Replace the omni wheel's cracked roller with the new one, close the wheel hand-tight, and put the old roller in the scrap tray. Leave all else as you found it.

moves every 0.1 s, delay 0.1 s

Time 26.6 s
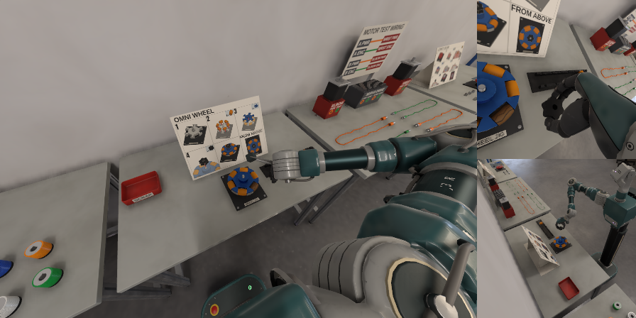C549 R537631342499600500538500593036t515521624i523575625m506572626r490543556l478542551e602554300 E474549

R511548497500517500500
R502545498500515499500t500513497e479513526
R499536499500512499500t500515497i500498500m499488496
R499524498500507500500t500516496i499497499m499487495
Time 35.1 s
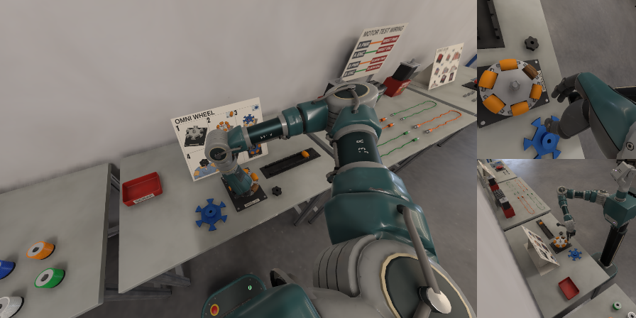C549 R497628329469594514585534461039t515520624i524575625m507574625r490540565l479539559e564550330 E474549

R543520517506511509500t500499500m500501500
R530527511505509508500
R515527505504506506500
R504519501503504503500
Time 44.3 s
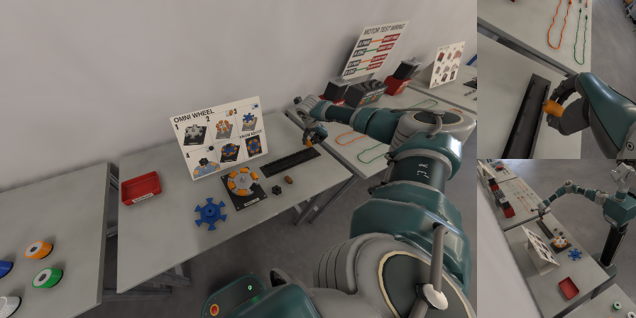C549 R580629388487599498597513518021t515529624i524565625m506566624r490542557l478541551e592554310 E474549

R455498462499515510500
R454501461499516510500
R454501461499516510500
R453500461500516510500
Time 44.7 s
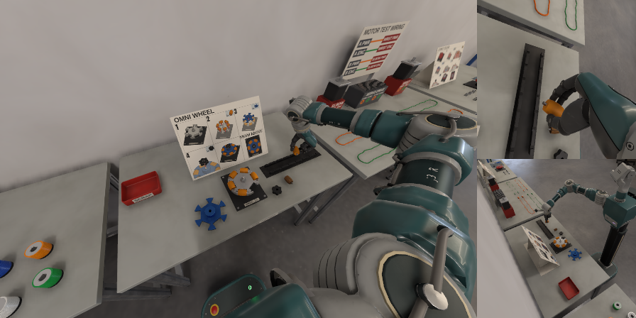C549 R561627373473596502596527497021t515529624i524565625m506566624r490542556l478541551e595554308 E474549

R453501460501516510500
R454501460501516509500
R454501460501516509500
R453501460502515510500
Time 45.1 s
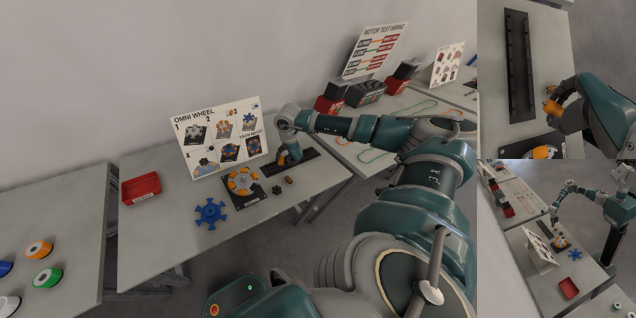C549 R542627359463592511589539476021t515529624i524565625m506566624r490542556l478541551e596555307 E474549

R452502460502515510500
R454507461503515510500
R458515463503515509500e490497511
R467522470503514508500e490496511
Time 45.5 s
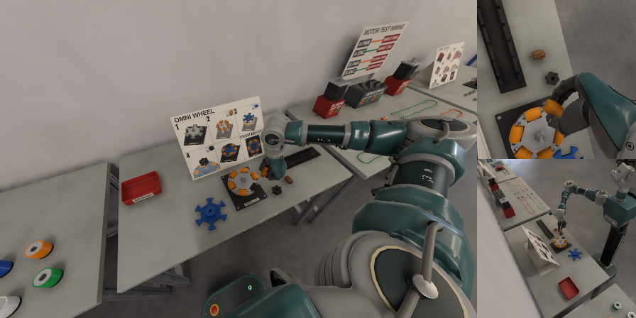C549 R523629344455586524577551461021t515529624i524565625m506566624r490542556l478541551e595556309 E474549

R480526482503511506500
R492525490501507504500
R498517495
R499509498
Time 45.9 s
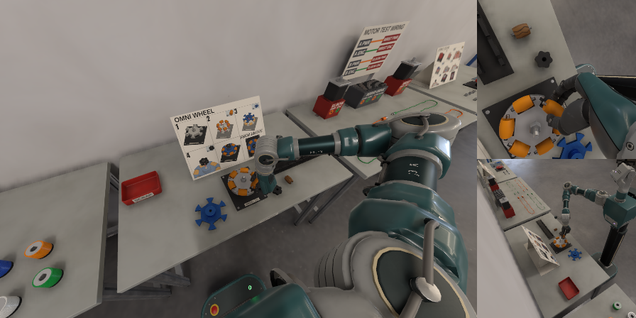C549 R516639338454582533567557452021t515529624i524565625m506566624r490542556l478541551e591556312 E474549

hold
hold
hold
R500501499501501500500
R499503500501502500500
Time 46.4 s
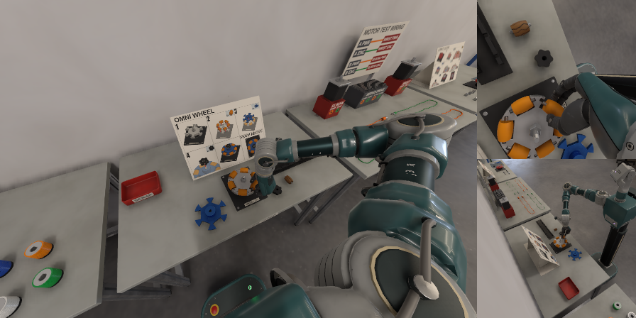C549 R515640338453582533567557452021t515529624i524565625m506566624r490542556l478541551e590557313 E474549

R499506500
R499508500
R500511499
R500512498
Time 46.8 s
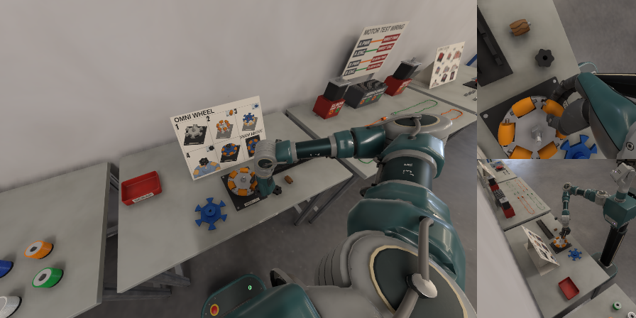C549 R515643339454582534566557451021t515529624i524565625m506566624r490542556l478541551e590558313 E474549

R500508498
hold
hold
Rt501512497i499494498m500495498
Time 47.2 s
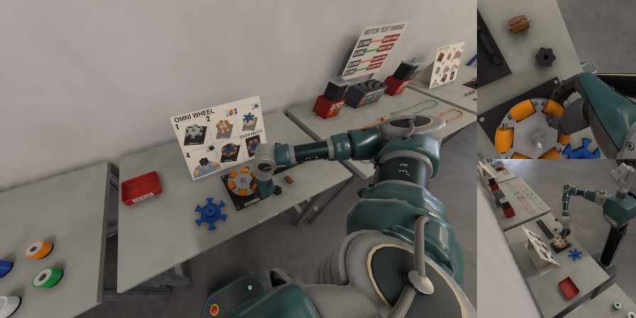C549 R516646339454582534566558452021t515528624i524565625m506565624r490542556l478541551e589559314 E474549

Rt500504499i500498499m500498499
Rt500499500i500501500m500501500
Rt500499500i500502500
Rt500499500i500502500m500502500
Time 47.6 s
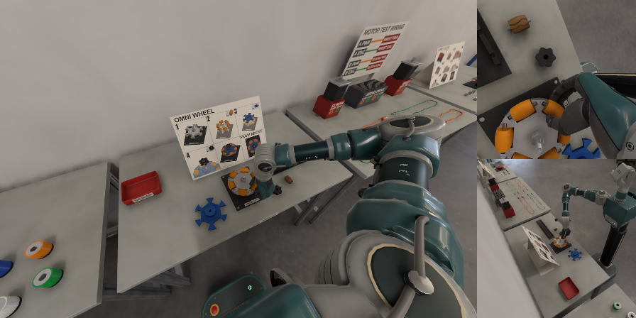C549 R516646339454582534566558451024t515527624i524566625m506566624r490542556l478541551e589559314 E474549

Rt500498500i500503500m500503500
hold
Rm500501500
R500498498t500497500i500503500m500502500r500500503l500499501
